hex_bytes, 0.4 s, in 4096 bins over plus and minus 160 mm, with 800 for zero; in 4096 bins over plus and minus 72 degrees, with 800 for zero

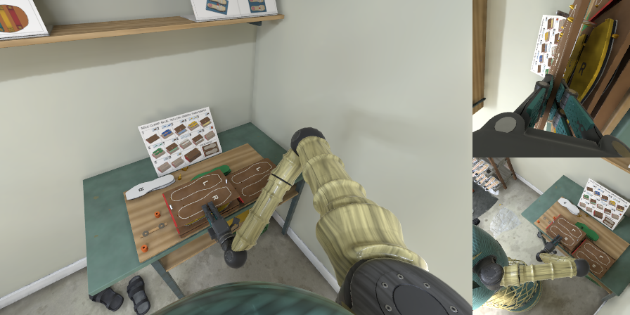R -123 743 483, -52 -3 85, -2 100 3, 8. Base. Camera 845, 0 67 74, 100 0 0

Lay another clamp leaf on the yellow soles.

7D88017FF800805804FFF800800800
